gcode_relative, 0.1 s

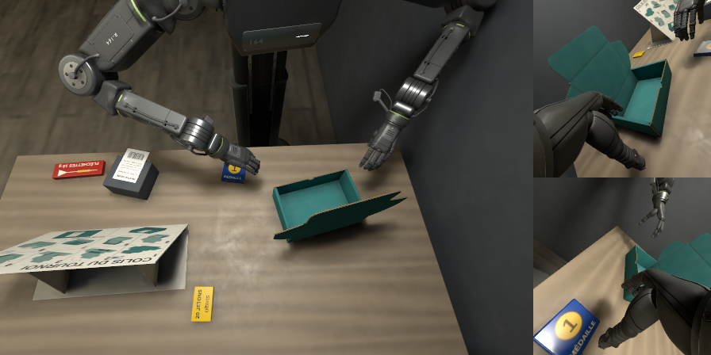R 292 -146 112, 1 2 -100, 27 96 2, 79, tips 12 -7 104, 18 85 105, 3 86 105, -11 86 102, -23 85 87. L 363 231 160, 1 -12 -99, -77 63 -8, 77, tips 12 6 104, 17 -84 105, 3 -84 105, -11 -85 102, -23 -81 89. Base. Camera 675 -186 829, -41 13 -90, 23 97 4

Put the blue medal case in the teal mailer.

T1 G91 G1 X-8.2 Y-5.4 Z-5.0 A0.1 B0.1 C-1.4 S80.6
T1 M100 (ring) 0.0 1.0 0.0
T2 G91 G1 X0.0 Y0.0 Z0.0 A0.0 B0.0 C0.0 S76.8
